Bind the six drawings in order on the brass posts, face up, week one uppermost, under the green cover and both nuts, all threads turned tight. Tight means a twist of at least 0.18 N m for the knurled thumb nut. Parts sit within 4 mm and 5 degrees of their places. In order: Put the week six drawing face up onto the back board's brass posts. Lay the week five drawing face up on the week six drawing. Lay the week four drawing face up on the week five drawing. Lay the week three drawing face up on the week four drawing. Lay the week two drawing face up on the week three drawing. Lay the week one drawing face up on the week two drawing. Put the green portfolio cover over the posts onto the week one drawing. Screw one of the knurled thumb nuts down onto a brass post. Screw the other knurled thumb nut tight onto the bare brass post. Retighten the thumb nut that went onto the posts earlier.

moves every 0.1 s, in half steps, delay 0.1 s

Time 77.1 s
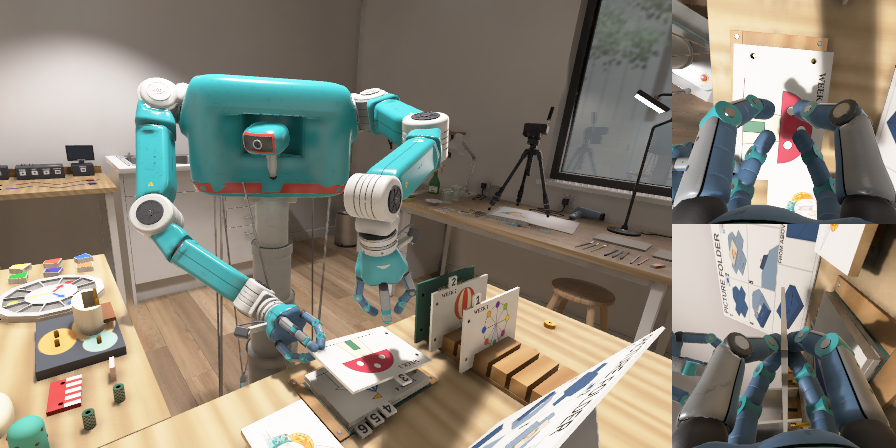C517 R498600389567502426545579543004t500492622i509500622m500509622r492500622e403563451 L528582392519597518598482493026t500520623i519500623m500480623r480500623e548510445

R501504503i471501475r530501475
R501508503i471501475r530501475
R499512502i471501476r530501475
R499512502i471501476r530501475
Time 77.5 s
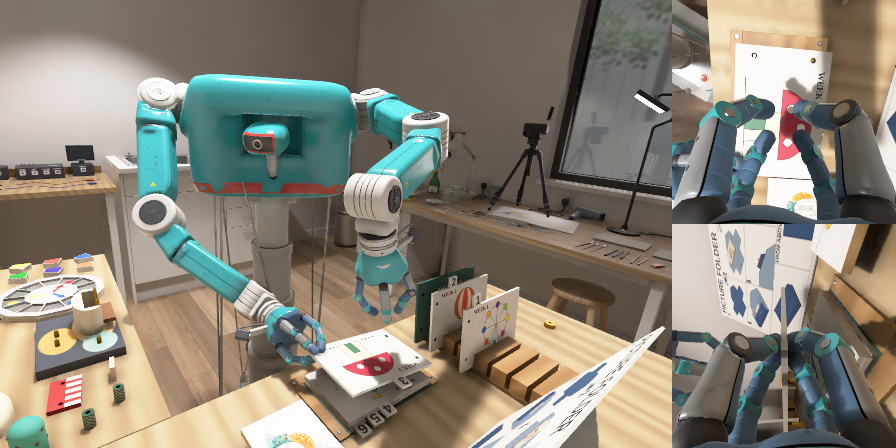C517 R498602389567502426545579543004t500492622i509500622m500509622r492500622e405563451 L528582392519597518598482493026t500520623i519500623m500480623r480500623e548510445

R499508502i471501476r530502475
R501506503i471502476r530502475
Ri471502476r530502475
Ri471502476r530502475
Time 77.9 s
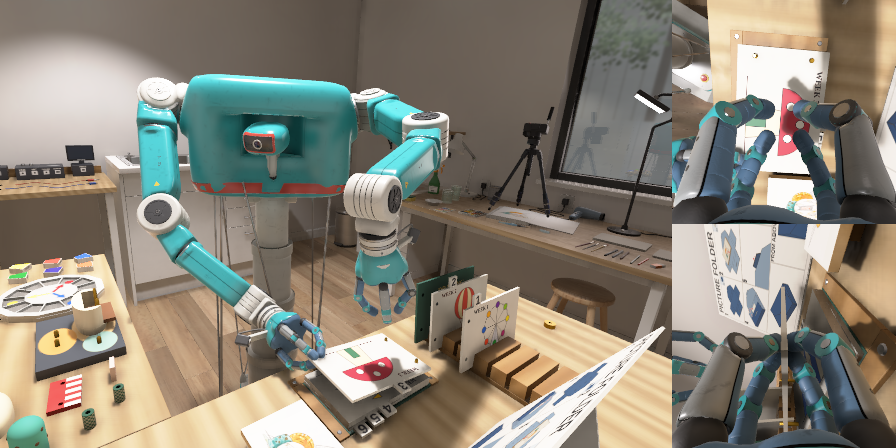C517 R498604389567502426545579543004t500492622i509500622m500509622r492500622e406563452 L528582392519597518598482493026t500520623i519500623m500480623r480500623e548510445

Ri471502476r530502475
Ri471502476r530502475
R499498502i471502476r530502475 L504496505499500502500t500502500i502500500m500498500r498500500
R499504502502500501500i471502476r530502475 L529486518499500518500
R499508502506500501500t500515490i477501483m500475481r524501483 L556474536500498537500
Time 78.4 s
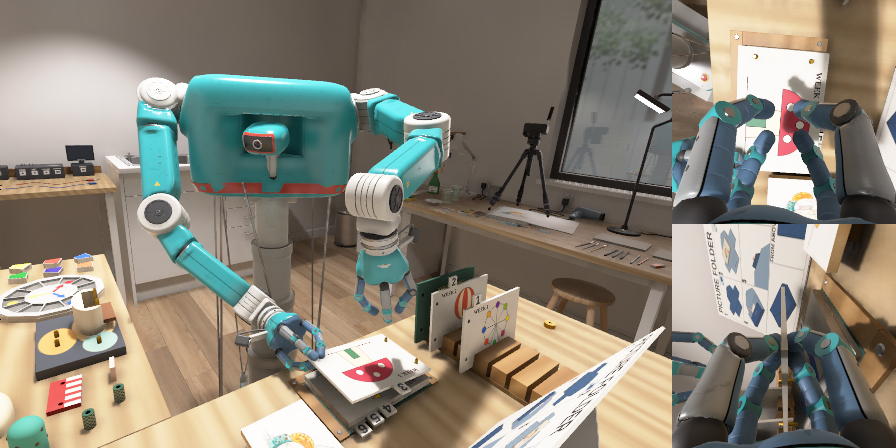C517 R498605389567503426544578543004t500492622i509500622m500509622r491500622e407563452 L530581394514598517599487493029t500521623i520500623m500479623r479500623e554510447

R502512501509500500500t500505497i491501495m500490495r509501495 L579466551499498552500
R499512502510500499500t500499500i501500500m500501500r499500500 L588462560495500559500
R498506503t500498500i502500500m500502500r498500500 L592464565492500555500
R497500505t500497500i503500500m500503500r497500500 L593466568490500547500e603496608
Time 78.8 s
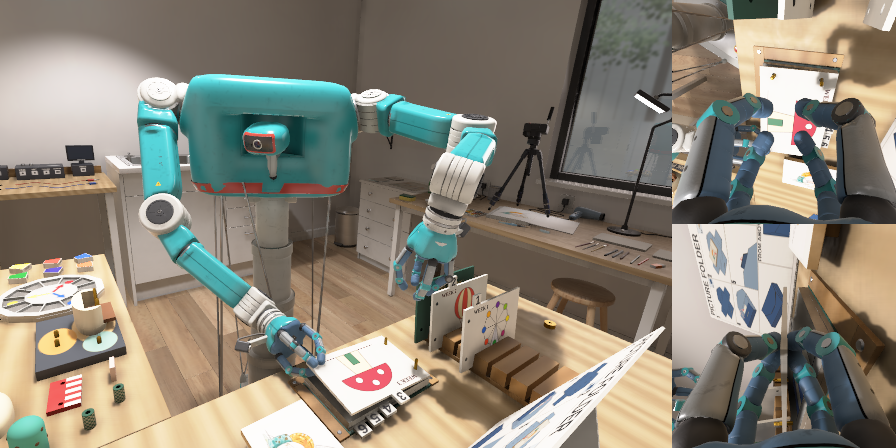C517 R498607389567507426544576548007t500490622i511500622m500510623r490500623e407563452 L545574404479597514597522493030t500522623i521500623m500478623r478500623e577509460

R492498510t500496500i504500500m500504500r496500500 L592470570488502534500e584490609
R484498516t500494500i506500500m500507500r494500500 L590476573484502521500e570482605
R477496524t500495500i506500500m500507500r494500499 L586482576482500504500e559472608
R473494528i503500500m500504500r496500500 L584486579480500487500e547458604
